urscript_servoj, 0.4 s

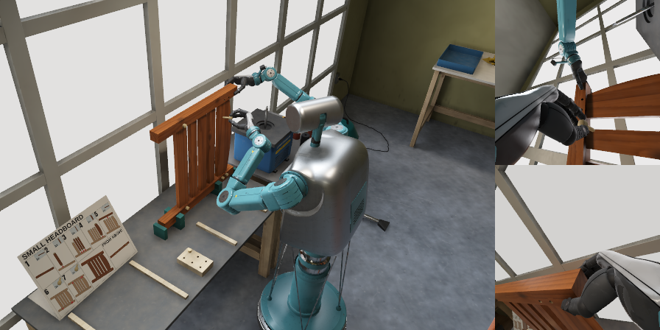R joints 91 50 -49 75 112 -56 43, 642 -216 542, 0 94 -34, 100 0 0, 38, tips 16 18 124, 21 71 126, 4 72 125. L joints 63 2 -58 121 -23 -68 -6, 535 -73 492, 98 8 -16, -15 82 -56, 8, tips 15 -34 124, 22 -58 126, 4 -57 124. Torso joints 242. Base. Camera -380 1364 1474, 40 -70 -59, -85 -53 6
servoj([1.5804, 0.8643, -0.8472, 1.3120, 1.9546, -0.9760, 0.7577]) # right
rq_move(153) # right
set_thumb([0.016, 0.018, 0.124]) # right
set_index([0.021, 0.071, 0.126]) # right
set_middle([0.004, 0.072, 0.125]) # right
servoj([1.0920, 0.0365, -1.0207, 2.1045, -0.4068, -1.1916, -0.0981]) # left
rq_move(233) # left
set_thumb([0.015, -0.034, 0.124]) # left
set_index([0.022, -0.058, 0.126]) # left
set_middle([0.004, -0.057, 0.124]) # left
set_torso([0.242])
set_base([0.000, 0.000, 0.0000])

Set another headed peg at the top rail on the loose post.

servoj([1.5812, 0.8629, -0.8483, 1.3105, 1.9538, -0.9770, 0.7586]) # right
rq_move(192) # right
set_thumb([0.018, 0.056, 0.111]) # right
set_index([0.020, 0.046, 0.117]) # right
set_middle([0.004, 0.056, 0.119]) # right
servoj([1.2520, -0.0214, -1.0668, 1.9379, -0.3717, -1.0340, -0.1074]) # left
rq_move(255) # left
set_thumb([0.019, -0.059, 0.114]) # left
set_index([0.020, -0.038, 0.117]) # left
set_middle([0.005, -0.051, 0.121]) # left
